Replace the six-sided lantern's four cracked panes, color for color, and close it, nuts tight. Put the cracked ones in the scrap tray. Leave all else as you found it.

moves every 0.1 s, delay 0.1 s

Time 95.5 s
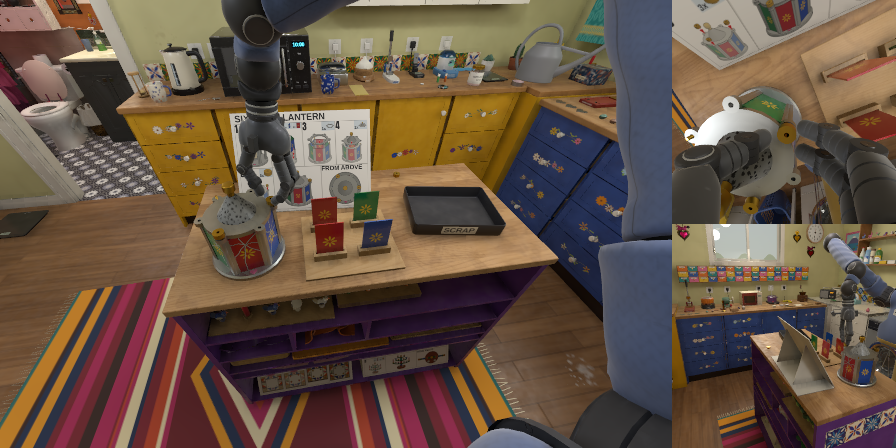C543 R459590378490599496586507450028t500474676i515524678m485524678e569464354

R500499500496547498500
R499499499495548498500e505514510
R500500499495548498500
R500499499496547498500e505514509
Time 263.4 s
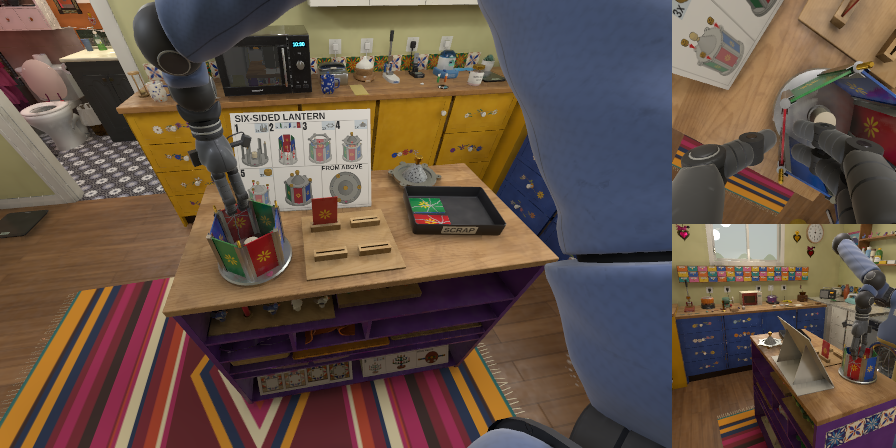C543 R433602379500600500561500420019t500479676i515520678m485520678e533469356

R500506498
hold
hold
hold
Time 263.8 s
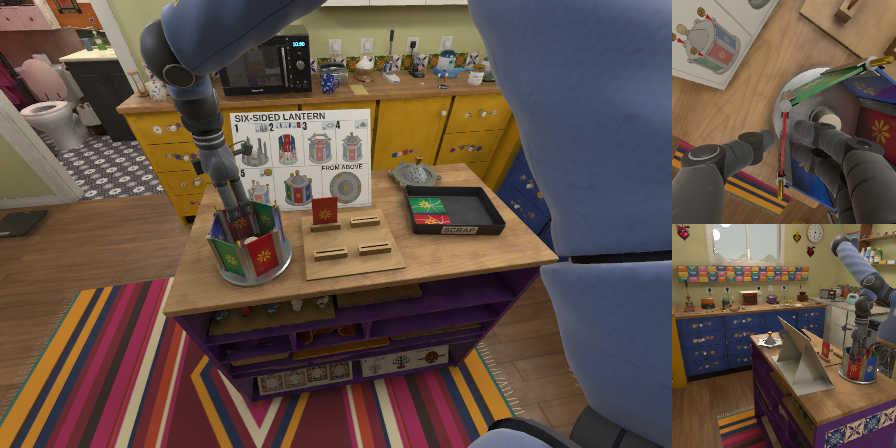C543 R433604379500600500561500420019t500479677i515520678m485520678e533470357

Rt500504500i500496500m500497500
Rt500505500i500495500m500496500
Rt500505500i500495500m500496500
Rt500505500i500495500m500496500
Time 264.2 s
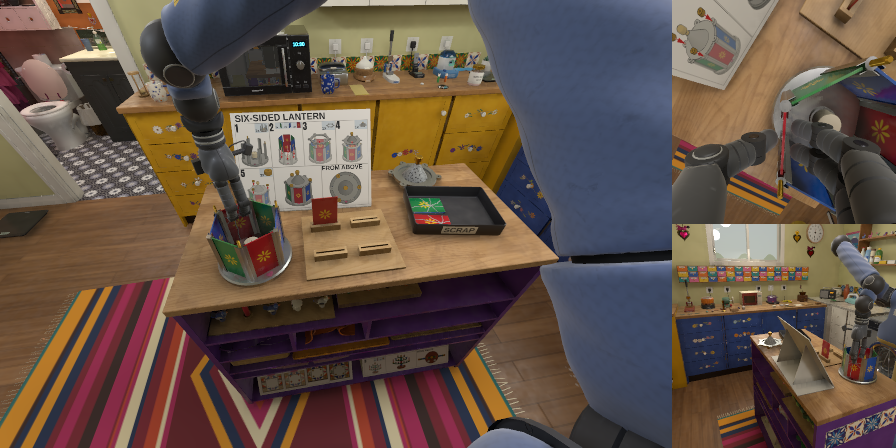C543 R433604379500600500561500420011t500483677i515516678m485517678e533470357

Rt500505500i500495500m500496500
Rt500505500i500495500m500496500
Rt500505500i500495500m500496500
Rt500500499i500495500m500496500
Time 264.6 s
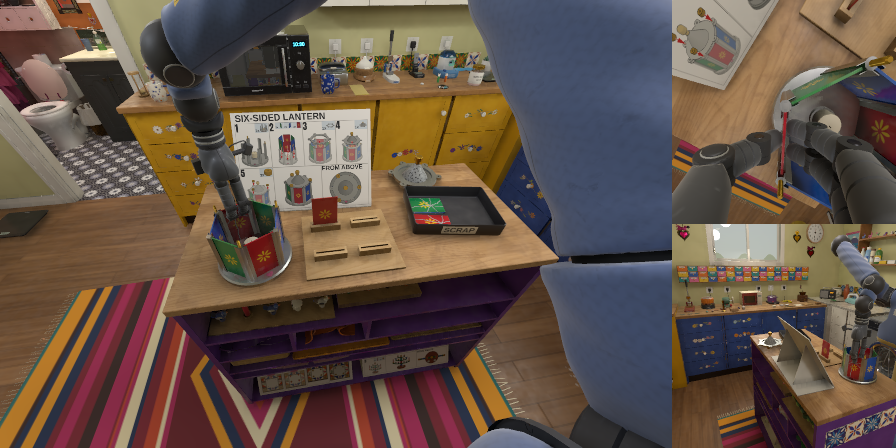C543 R433604379500600500561500420001t500488677i515511679m485512678e533470357

Rt500499499i500499499m500496500
Ri500500499m500495500
Rt500513495i500491496m500493497
Rt500525489i500482492m500486493
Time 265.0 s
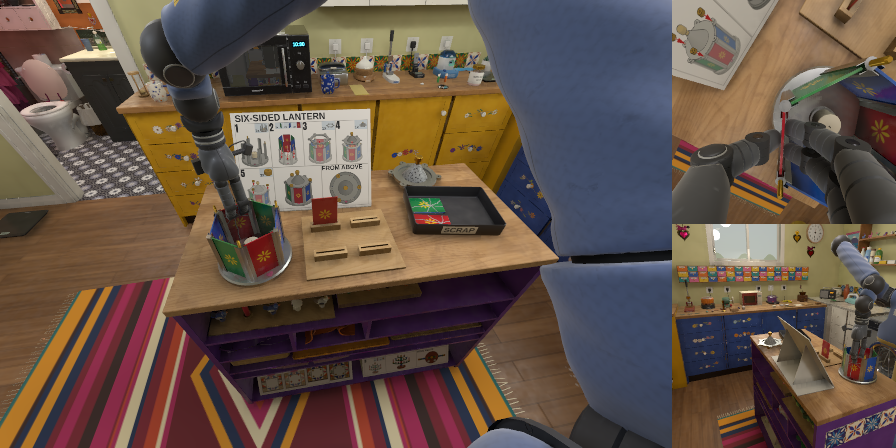C543 R433604379500600500561500420000t500487676i515509678m485509678e533470357

R499498499t500532482i500475488m500479488
R499490499t500530483e498494495
R499480499t500529483e500489492
R500470498
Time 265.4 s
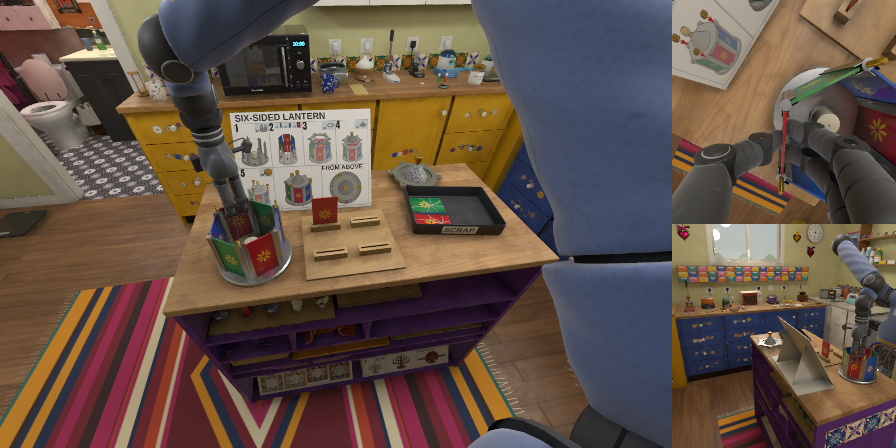C543 R433600379500600500561500420000t500490676i515508678m485509677e533467354

R500466498
R499463499
R499462499
R499462499
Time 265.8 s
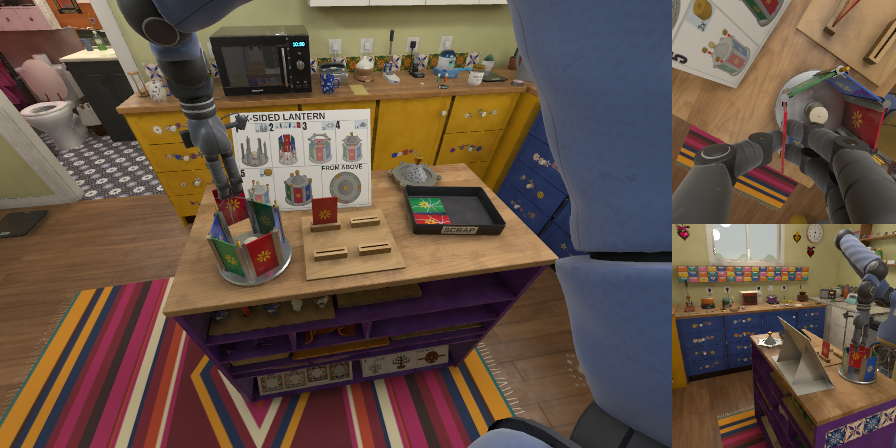C543 R434584379500600500560500420000t500490676i515508678m485509677e536459349

R499463498e499482484
R499460499501501499500
R504459500500503499500
R525471502498512499500
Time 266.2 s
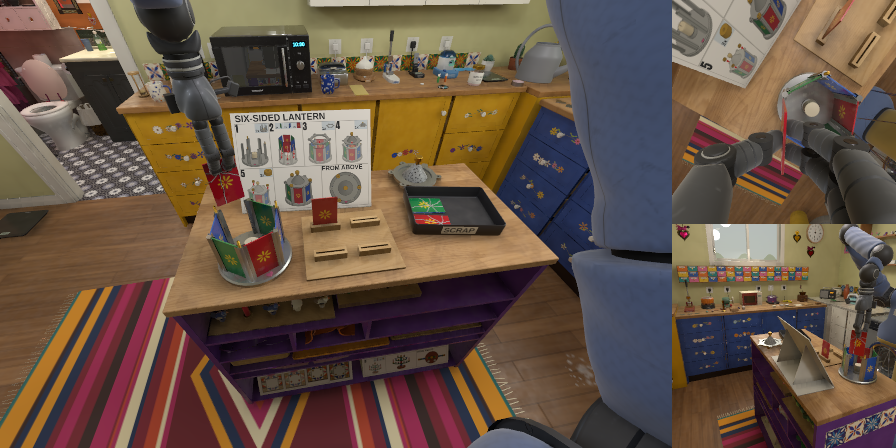C543 R435568379500600500559500419000t500490676i515508678m485509677e538451341

R547485506497523498500
R559495509496528498500e547505508
R562499510495529498500e551508509
R561501508495529498500e553512510
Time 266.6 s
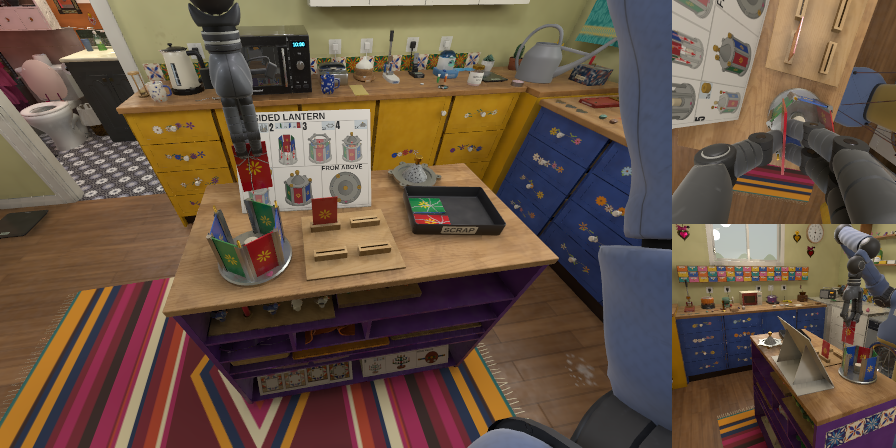C543 R458564383501600494523494403000t500490676i515508678m485509677e559452344

R559504507495529499500e555515509
R560507508495529499500e557518507
R561508508494530499500e559521505
R560509508495529500500e561523502
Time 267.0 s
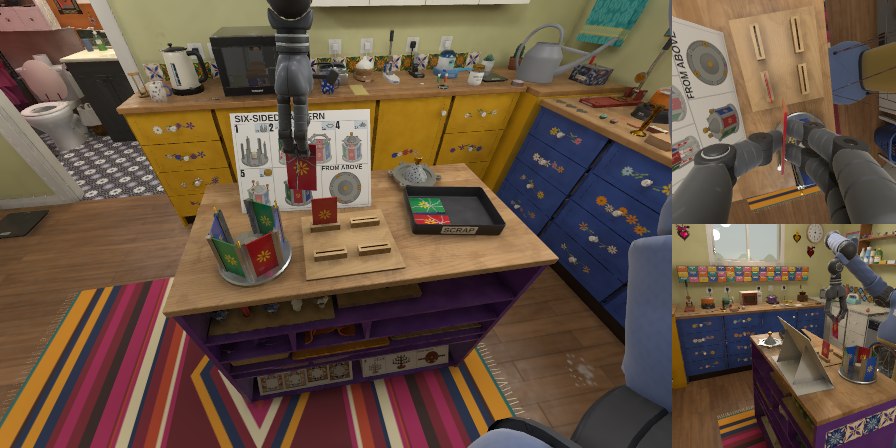C543 R485566387497599487478487403000t500490676i515508678m485509677e586459346

R560510508495529501500e563526498
R560512508495529501500e564528494
R559514507496528502500t500528484i500475487e563530491
R558516507497527502500e563533487
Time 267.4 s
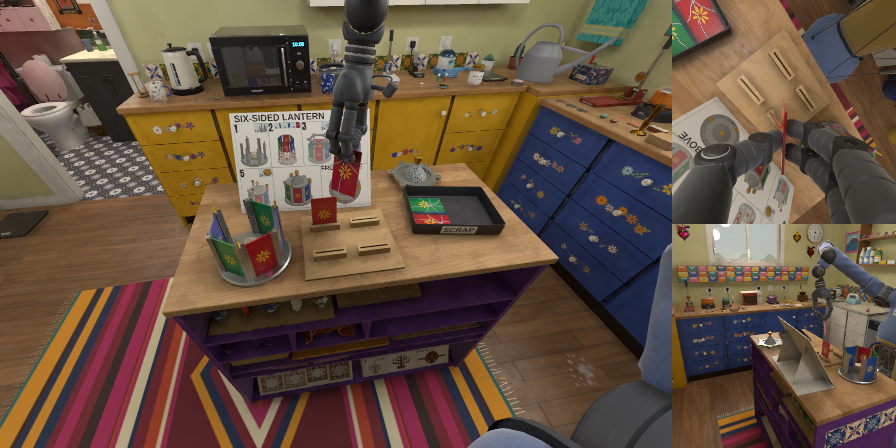C543 R512572391487598484439479423000t500490676i515508678m485509677e615471343

R558518507497527502500e561535484
R557518507497528503500e560537480
R556518507498528503500e558538476
R557520506498527503500e556540472
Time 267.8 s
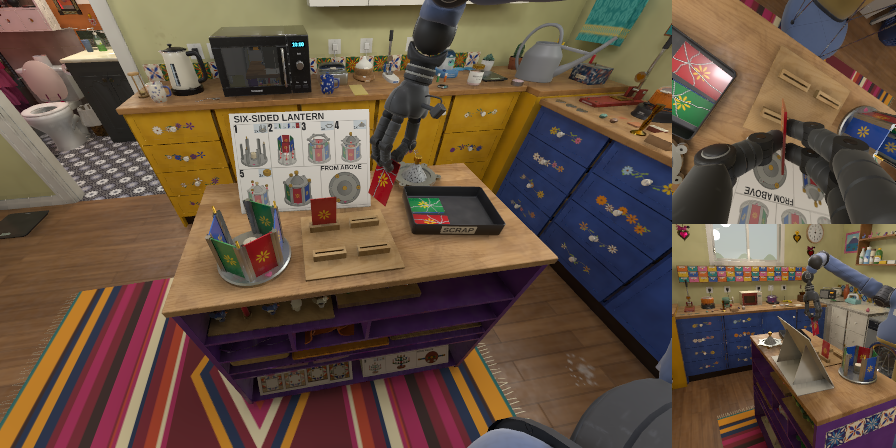C543 R537581395476596488414473457000t500490676i515508678m485509677e642487333

R556519506498527503500e553540469
R552517506499525503500e546538469
R545515505500521503500e538534471
R533511503500516502500e527526477
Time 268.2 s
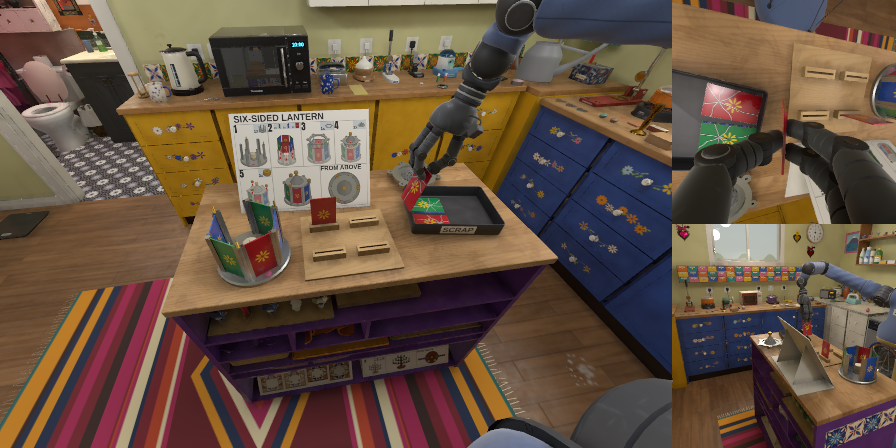C543 R560590398467594496406467492000t500490676i515508678m485509677e663504319

R521506501500511501500
R509502500
R501499500501501499500
hold
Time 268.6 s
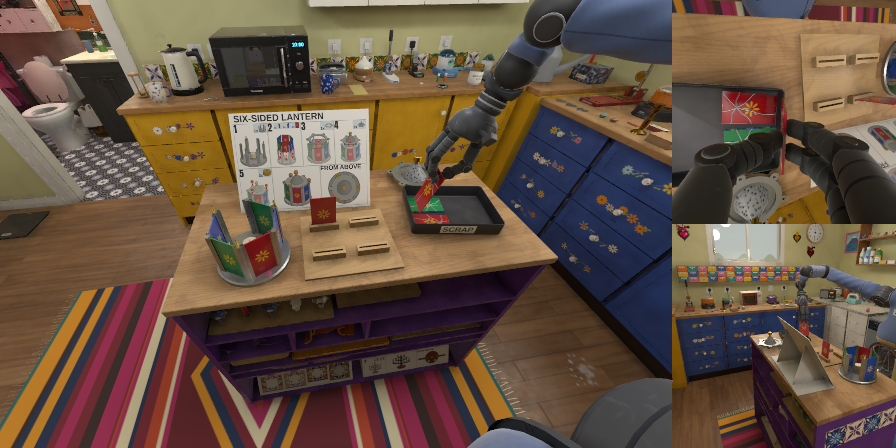C543 R566591399466594500406466502000t500490676i515508678m485509677e667508315

hold
R500507498
R500517498
R500523499500501500500
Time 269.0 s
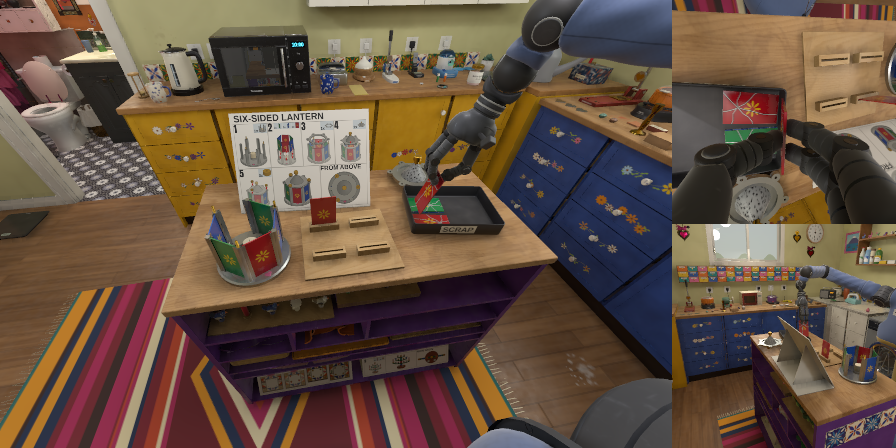C543 R567596399466594500406466502000t500490676i515508678m485509677e668510316

R500524500e503509501
R500522499e502509502
R499516498e503514502
R499508498e503512501
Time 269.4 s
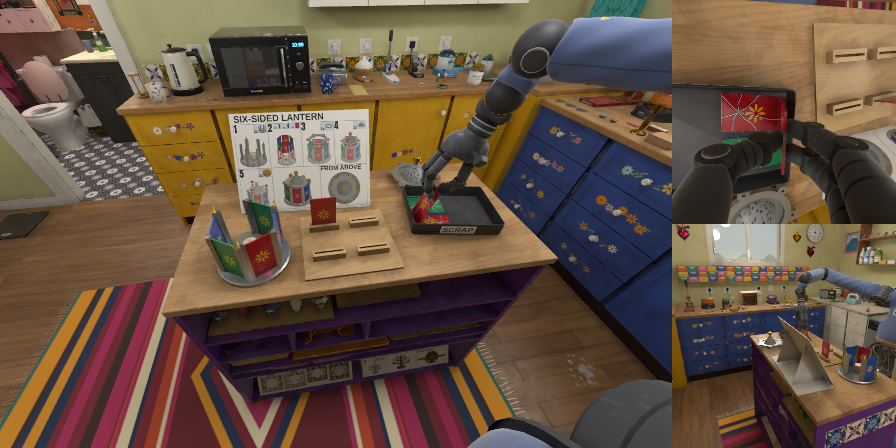C543 R567606399466594500406466503000t500490676i515508678m485509677e668514317

hold
hold
hold
R504503499t500515493i500487494m500489495
R509508499t500499500i500499500m500499500
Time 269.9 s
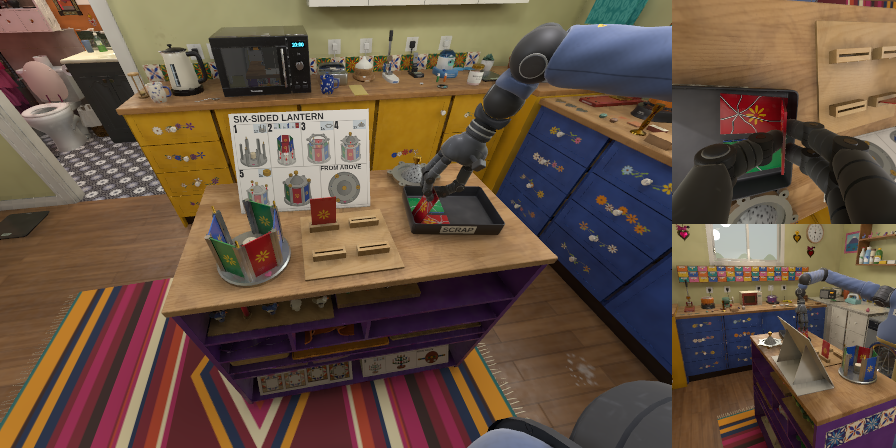C543 R567607399466594500406466502000t500489676i515508678m485509677e669516317

R511510498t500499500i500501500m500501500
R509513498t500498500i500503500m500502500
R507515499t500498499i500504500m500504500
R506516499t500494499i500510500m500508500e505518499
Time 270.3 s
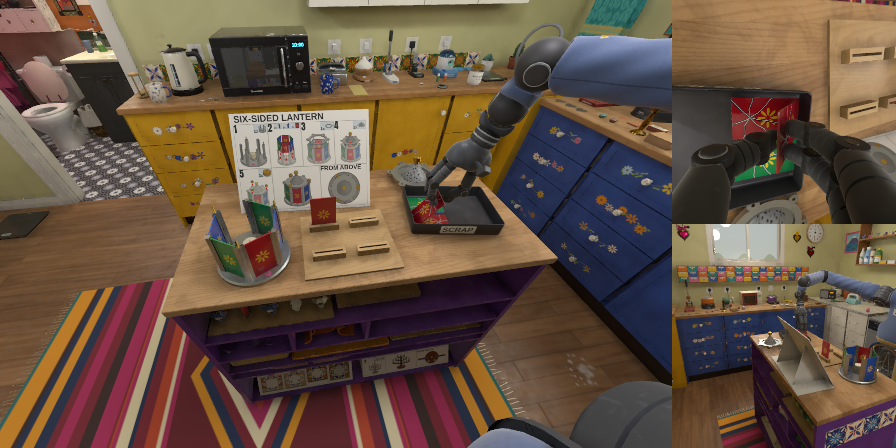C543 R572612399466594500406466503003t500485677i515511678m485511678e671520315

R506517498t500486499i500517500m500515500e505519499
R506518498i500513500m500512500
R504516499t500492500i500507500
R504515499t500498500
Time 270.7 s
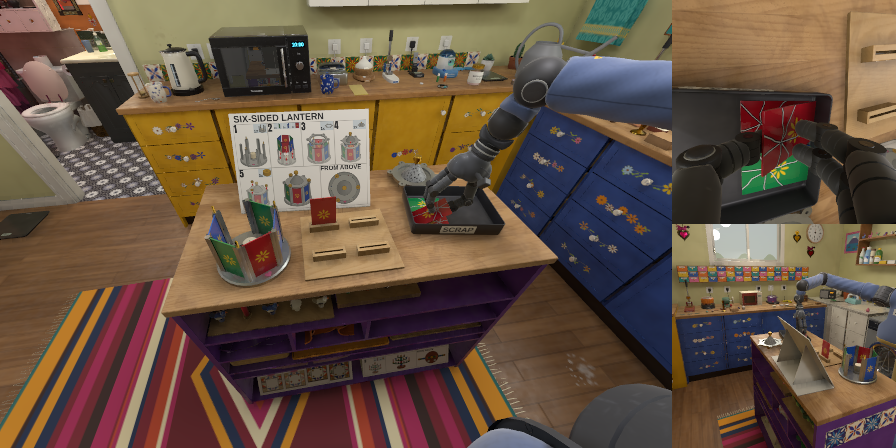C543 R574621399466594500406466503030t500472676i515525678m485524678e673526315

R503510499t500501501
R502504499
R505500499
R510499498
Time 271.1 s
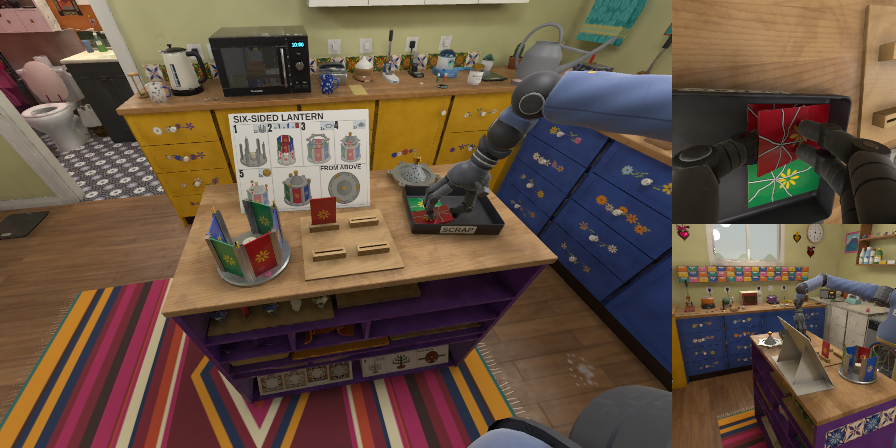C543 R576625399466594500406466503032t500472677i515526678m485526678e674527314

R515498498
R517497498
R511492499
R503485499e500495498
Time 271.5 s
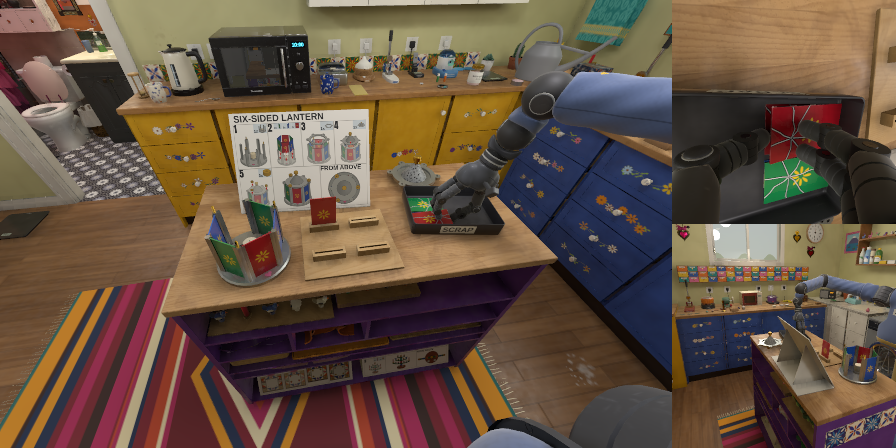C543 R583625399466594500406466503031t500472677i515526678m485526678e676529310

R498479499
R495475499500498499500
R482474497500491498500
R466473497500483496500e475467529
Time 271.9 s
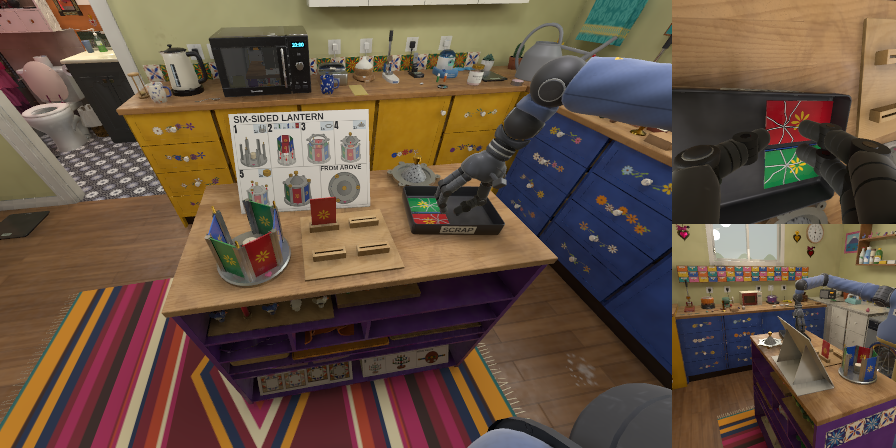C543 R582616399466594500406466500031t500472677i515526678m485526678e674524312

R452477497500476495500e463457540
R444482496501471494500e455459545
R441486494502469494500e450462545
R440486494503469494500
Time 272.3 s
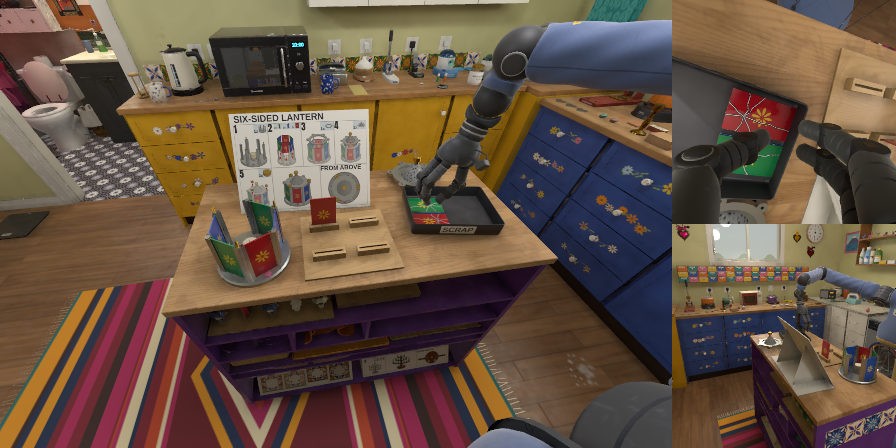C543 R561607397476597490411474463031t500472677i515526678m485526678e655505331

R439485494504468495500
R438484493504467495500e441468536
R438484493505468496500e438467530
R436484493505468497500e438469525
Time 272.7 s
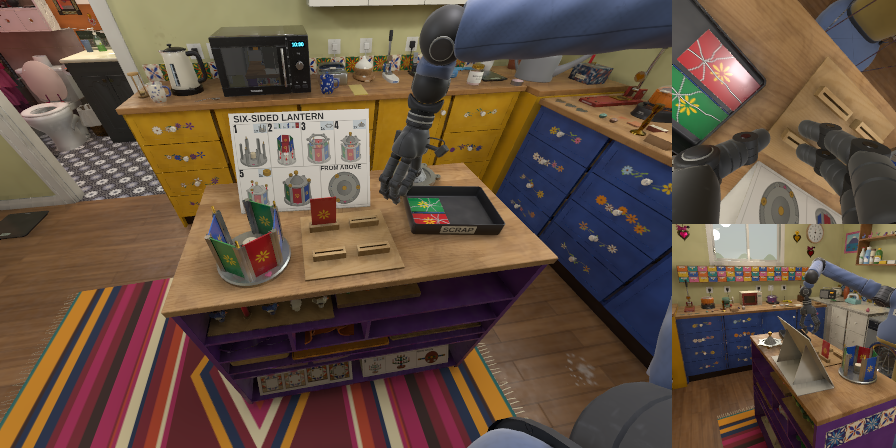C543 R534601394491599487438484423031t500472677i515526678m485526678e627489347

R437484493506467497500e439473521
R438484493507467498500e442476517
R441488493506469499500e448480512
R447492494506472500500e454485509
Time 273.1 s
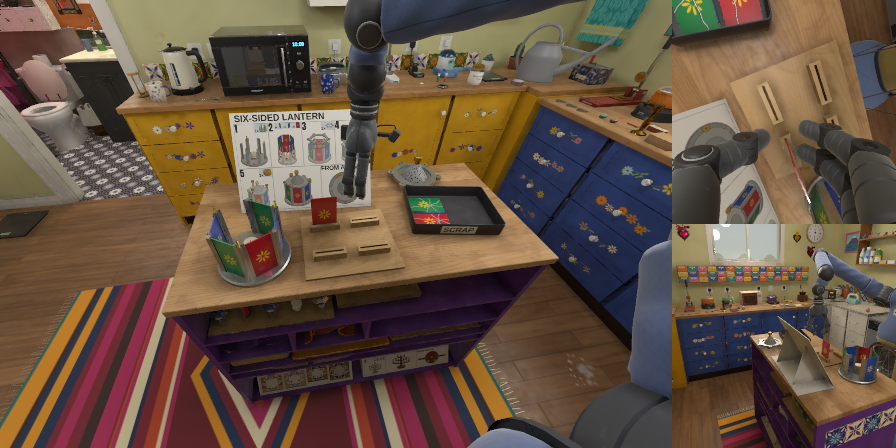C543 R507595392500600494484494401031t500472677i515526678m485526678e601477354

R458496495505478501500e466491507
R472499496503486501500
R486500497502492501500
R495500498
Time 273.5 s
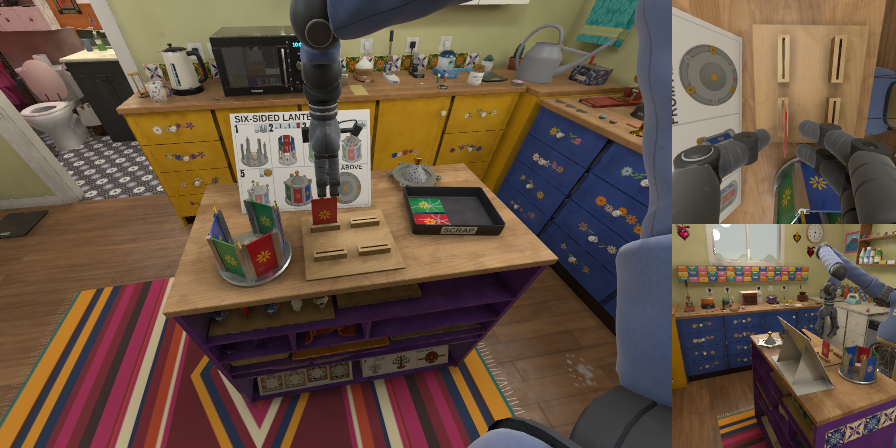C543 R491594391501600500514500401031t500472677i515526678m485526678e589474356

hold
hold
R500504499t500502499i500499500m500499500
R500511498499501500500t500506499i500495500m500496500
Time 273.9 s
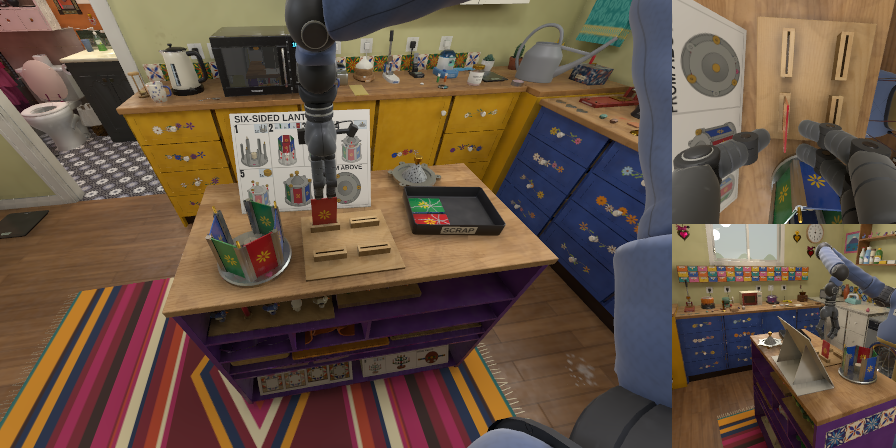C543 R490595390501600501515501401031t500472677i515526678m485526678e589474357

R500517497t500505500
R500520498500501500500t500501500i500499500m500499500
R500518497t500505499i500496499m500496499
R499513497500501501500t500501500i500499500m500498500
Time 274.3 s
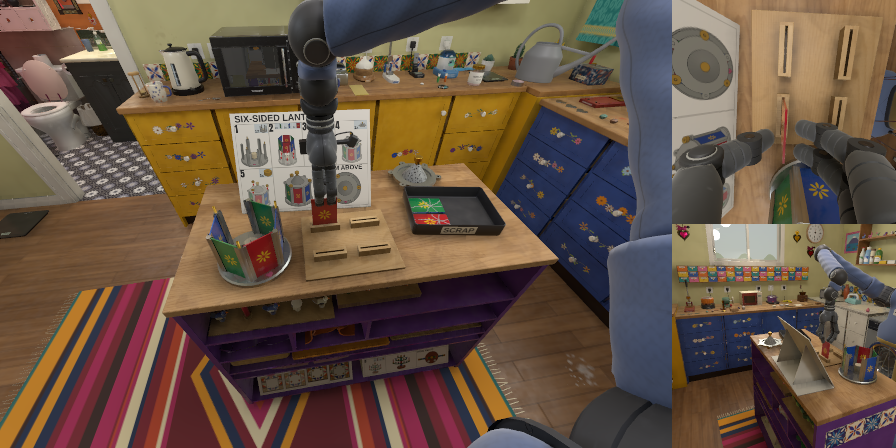C543 R491603390501600500513499401023t500477676i515522678m485523678e589480360

R499506498t500504499i500497499m500497499
Rt500499501i500500501m500500501
hold
hold
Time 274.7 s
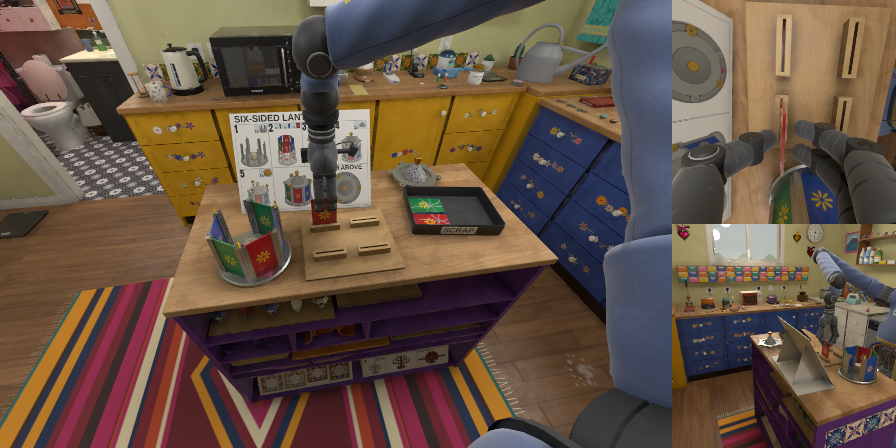C543 R491606389500600500513500401020t500479677i515521678m485521678e590481361

Rt500504500i500496500m500496500
Rt500505500i500494500m500495500
Rt500505500i500494500m500495500
Rt500505500i500494500m500495500
Rt500505500i500494500m500495500
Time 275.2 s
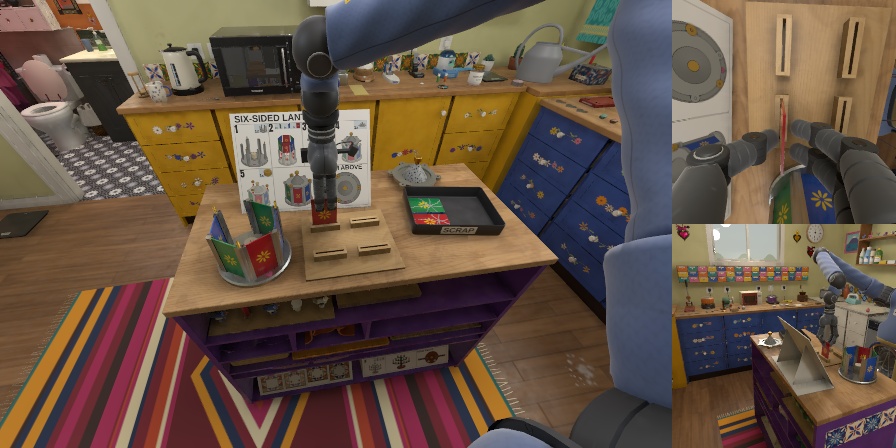C543 R491606389500600500513500401009t500484677i515515678m485516678e590481361

Rt500505500i500494500m500495500
Rt500505500i500494500m500494500
Rt500501500i500499500m500494500
Rt500511495i500491496m500492497
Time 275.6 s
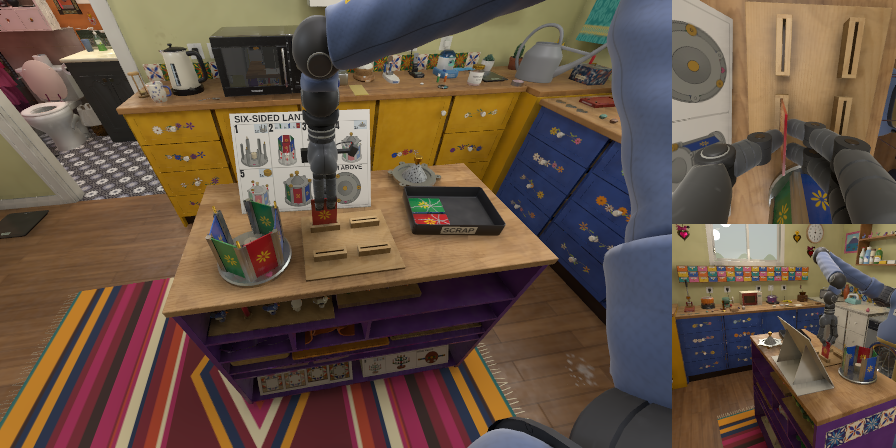C543 R491606389500600500513500401000t500488677i515510679m485511679e590481361

Rt500522488i500482491m500484492
R499498499t500531481i500476487m500478487
R499491499e499494496
R499483499i500476488m500478489
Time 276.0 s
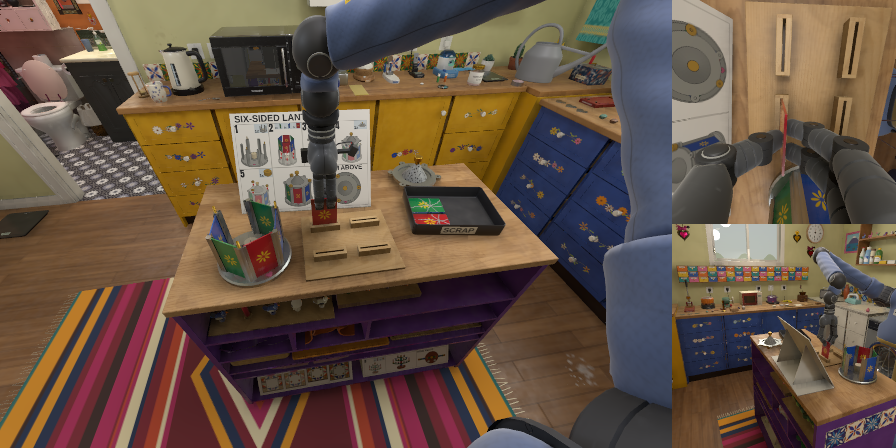C543 R491606389500600499513499401000t500490676i515508678m485509678e589480360

R499476498t500529483
R498472498
R491466498500498500500
R483459497499495500500
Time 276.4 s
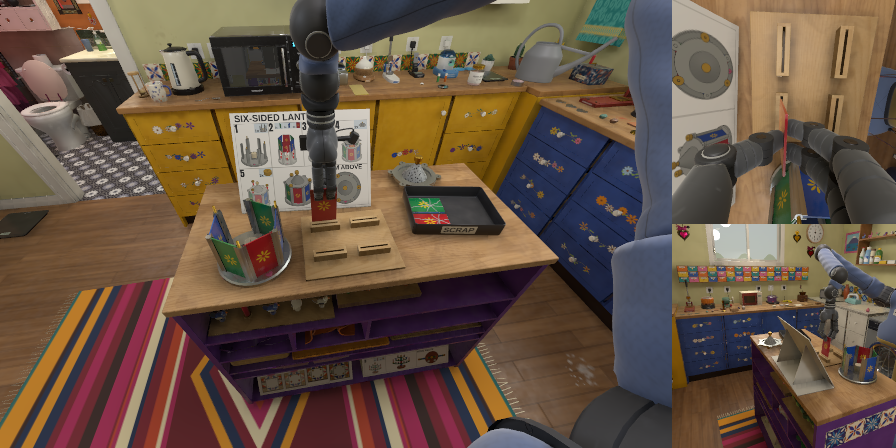C543 R490595389500600500513500401000t500490676i515508678m485509678e590474356

R474454495499493500500e480477489
R468452494499492501500e475474488
R462455493499491501500
R458461493498489501500
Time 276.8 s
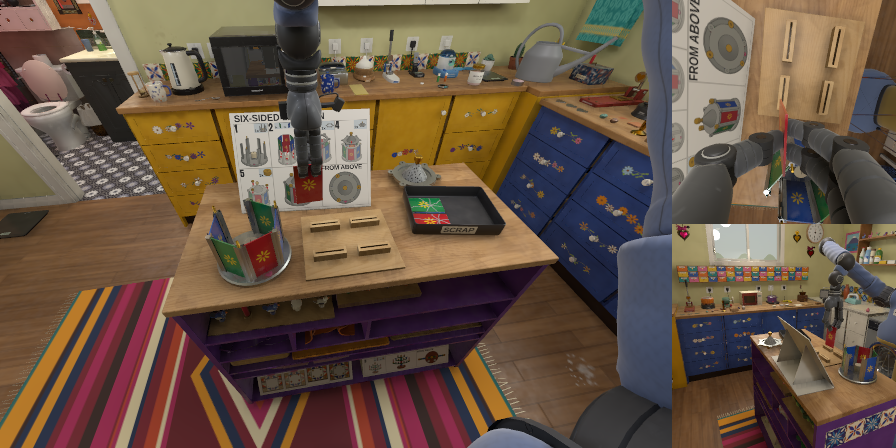C543 R478575388499600498524498403000t500490676i515508678m485509678e579463351

R452471492497487501500
R446481491497486501500e453492499
R443491491498486501500e449496500
R444496490498486502500e450500501
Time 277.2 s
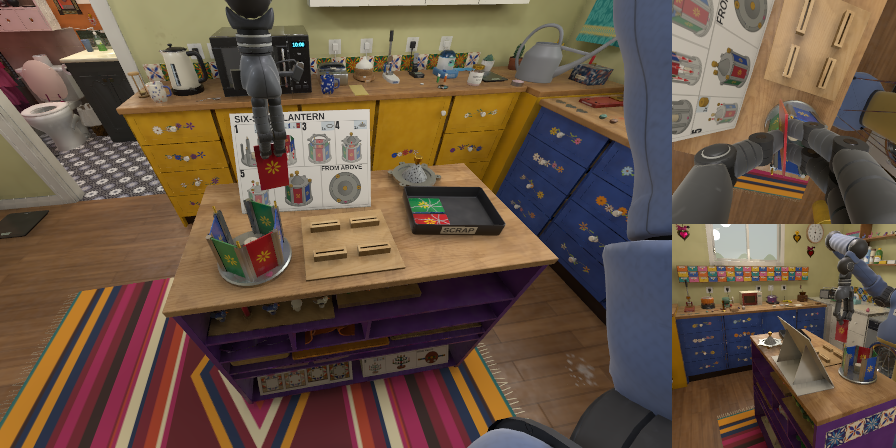C543 R456564384498600494543495410000t500490676i515508678m485509678e558458350

R449498490498487502500
R457500492498489501500
R474507495499493501500
R490513498500497501500
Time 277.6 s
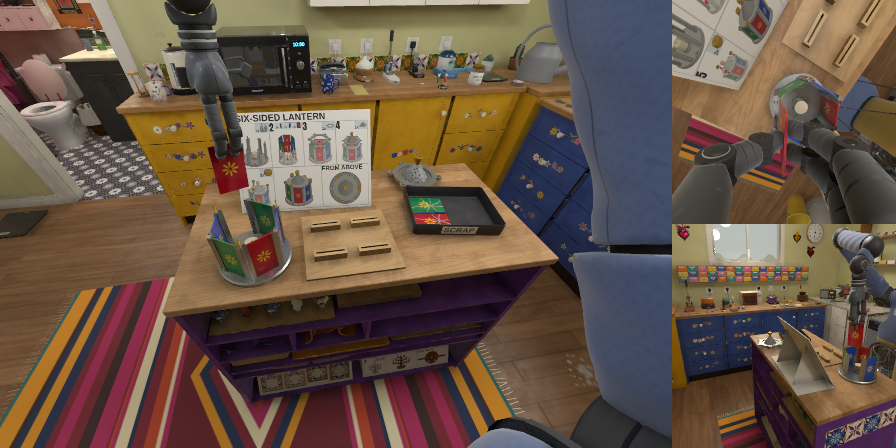C543 R436564381499599490559492420000t500490676i515508678m485509678e541459350

R499509499
hold
hold
hold
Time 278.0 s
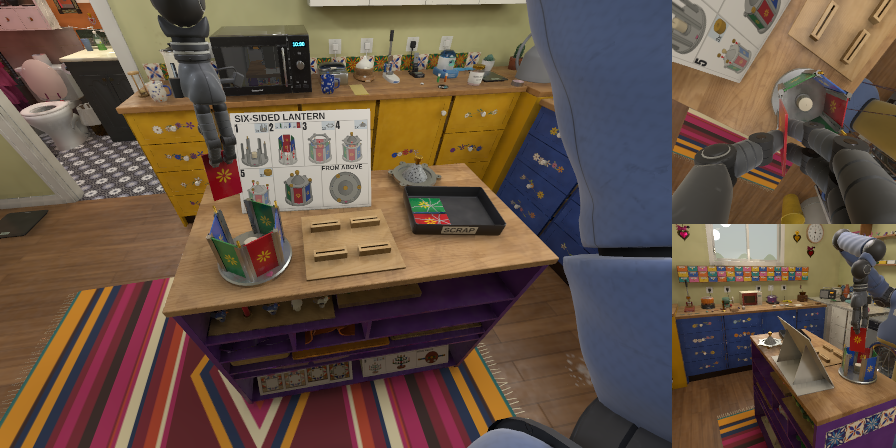C543 R435568381498599490561493421000t500490676i515508678m485509678e541460351

R498504498499501500500
R499510498499501499500
R499512499
R499511499m500477488
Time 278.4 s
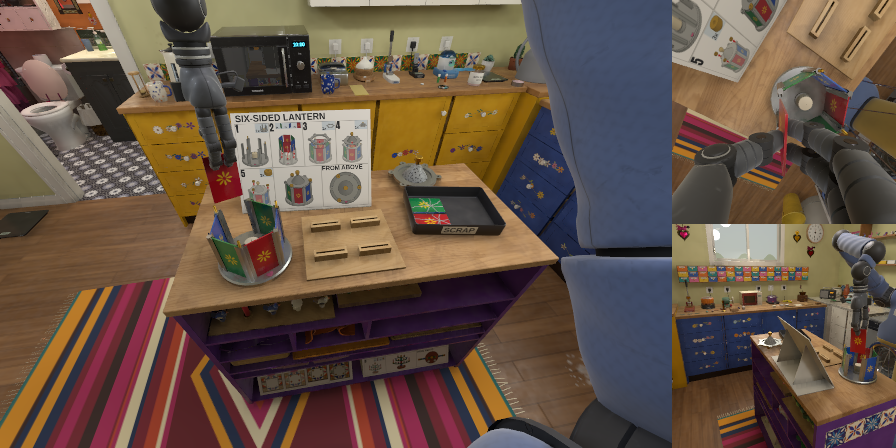C543 R434571380499599489560492420000t500490676i515508678m485509678e540463352

R499509498
R500507498
R501504500
R501501501
